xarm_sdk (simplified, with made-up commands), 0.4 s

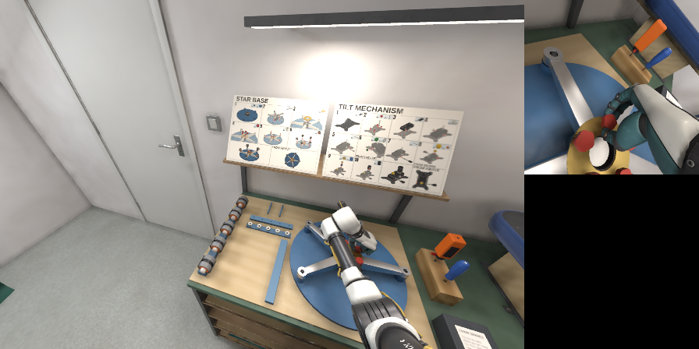R 429 -514 112, 0 1 -100, -28 -96 -1, 20, tips 14 30 124, 24 64 125, 5 64 124, -10 43 56, -22 42 51. Base. Head -13 35. Camera 78 -24 817, 80 -18 -58, -22 -98 0
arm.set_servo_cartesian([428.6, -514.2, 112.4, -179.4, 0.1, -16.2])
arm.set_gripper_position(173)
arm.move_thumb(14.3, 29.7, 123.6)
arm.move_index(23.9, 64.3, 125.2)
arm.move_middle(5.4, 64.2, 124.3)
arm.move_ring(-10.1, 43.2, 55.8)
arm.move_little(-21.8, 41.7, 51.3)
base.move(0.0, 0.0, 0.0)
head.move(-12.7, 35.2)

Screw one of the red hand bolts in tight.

arm.set_servo_cartesian([429.0, -514.3, 113.1, -179.8, 0.3, -47.3])
arm.set_gripper_position(53)
arm.move_thumb(15.4, 34.4, 122.7)
arm.move_index(23.8, 61.5, 124.8)
arm.move_middle(5.5, 62.1, 123.7)
arm.move_ring(-10.0, 42.9, 55.7)
arm.move_little(-21.4, 41.5, 51.6)
